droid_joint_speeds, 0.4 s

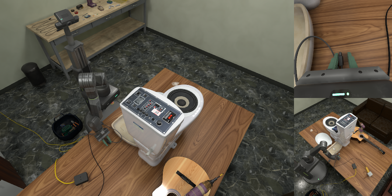R joints 52 54 109 -67 -25 28, 437 -378 17, 57 -9 -82, -15 -99 0, 29. Torso joints 343. Camera 1033 -745 1351, -34 55 -77, 85 53 1

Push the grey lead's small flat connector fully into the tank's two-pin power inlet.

[0.03, -0.07, 0.05, -0.08, 0.00, 0.06, 0.69, 0.000]
